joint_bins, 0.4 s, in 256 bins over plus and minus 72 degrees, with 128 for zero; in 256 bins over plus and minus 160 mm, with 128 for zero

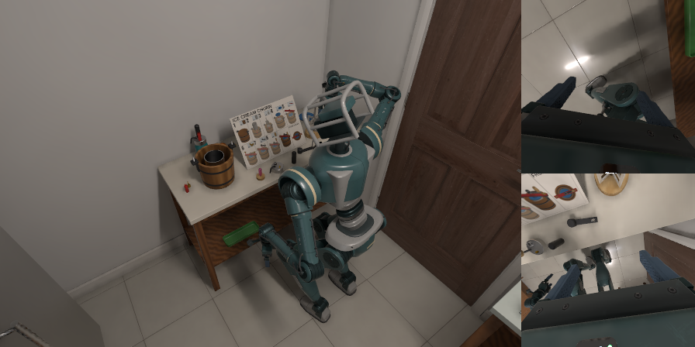R joints 144 72 -116 117 -64 106 -124, 339 -330 1014, 1 1 -100, -20 -98 -1, 108. L joints -45 20 6 126 20 -80 50, 159 302 551, 3 -2 -100, 69 -72 4, 110. Torso joints 267. Base. Camera -538 867 1939, 58 -46 -68, -66 -75 -6

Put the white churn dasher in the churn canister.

118 117 127 101 121 126 123 115 128 128 128 128 128 128 128 255 128 128 128 128
